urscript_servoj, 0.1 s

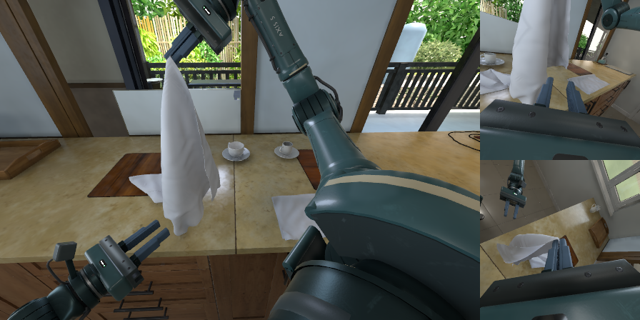R joints 94 55 -38 80 -71 101 -87, 488 -291 493, 37 67 -65, 65 31 69, 2. L joints 64 29 -95 104 -141 -12 24, 399 -130 165, 11 -99 0, -99 -11 1, 27. Torso joints 480. Head -47 34. Camera 90 -65 528, 56 -61 -55, -73 -68 0
servoj([1.6470, 0.9516, -0.6700, 1.3891, -1.2317, 1.7571, -1.5247]) # right
rq_move(251) # right
servoj([1.1197, 0.5028, -1.6641, 1.8130, -2.4534, -0.2141, 0.4175]) # left
rq_move(192) # left
set_torso([0.480])
set_head([-0.8252, 0.5874])

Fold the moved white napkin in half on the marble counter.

servoj([1.6439, 0.9522, -0.6714, 1.3900, -1.2317, 1.7598, -1.5320]) # right
rq_move(255) # right
servoj([1.1176, 0.5000, -1.6618, 1.8126, -2.4525, -0.2108, 0.4151]) # left
